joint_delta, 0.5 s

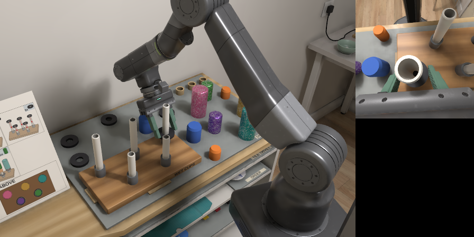R joints -34 57 74 7 81 10, 461 220 81, -50 -19 -85, -35 94 0, 57. Torso joints 532. Base. Camera -401 497 839, 74 -27 -62, -32 -95 3

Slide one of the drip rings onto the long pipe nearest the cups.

R500503500499497501515 B500500500
